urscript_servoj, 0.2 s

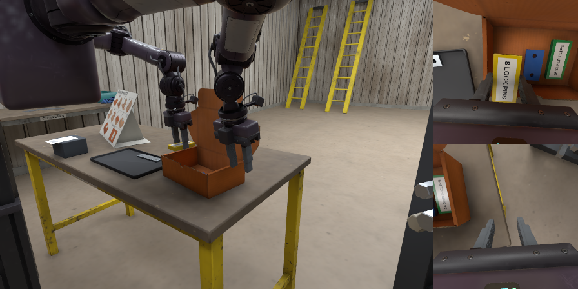R joints 95 76 -112 127 -67 -18 -43, 390 -291 941, 21 0 -98, 1 -100 0, 40. L joints 90 21 -107 102 -72 -10 -11, 436 40 921, 10 0 -99, -3 -100 0, 44. Torso joints 792. Base. Camera -81 -719 1181, 65 71 -28, 74 -68 -2
servoj([1.6645, 1.3277, -1.9564, 2.2252, -1.1764, -0.3208, -0.7437]) # right
rq_move(162) # right
servoj([1.5703, 0.3620, -1.8657, 1.7865, -1.2590, -0.1686, -0.1867]) # left
rq_move(153) # left
set_torso([0.792])
set_base([0.000, 0.000, 0.0000])

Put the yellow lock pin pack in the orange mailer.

servoj([1.6657, 1.3243, -1.9552, 2.2274, -1.1800, -0.3204, -0.7374]) # right
servoj([1.4950, 0.2872, -1.8992, 1.6815, -1.2038, -0.2203, -0.1839]) # left
rq_move(176) # left
set_base([0.000, 0.000, -0.0002])
